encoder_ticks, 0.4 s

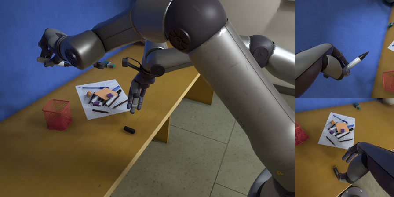R joints -44 77 45 -29 57 93, 586 237 89, -20 42 -89, 81 -44 -39, 48, tips 16 19 137, 25 84 138, 6 84 138, -15 84 134. L joints 12 28 86 -6 -14 -44, 707 472 300, 62 37 -70, -79 31 -54, 11, tips 17 -36 137, 24 -64 138, 6 -62 138, -11 -28 71. Camera -34 653 611, 66 -52 -54, -61 -80 3
1553,2927,2561,1715,2702,3102,48,16,19,137,25,84,138,6,84,138,-15,84,134,2184,2371,3022,1985,1892,1543,11,17,-36,137,24,-64,138,6,-62,138,-11,-28,71

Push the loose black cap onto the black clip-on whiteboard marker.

1483,3032,2429,1563,2846,3123,48,16,18,137,25,84,138,5,83,138,-14,84,134,2184,2371,3022,1985,1892,1544,0,20,-63,127,23,-48,132,5,-50,131,-11,-28,70
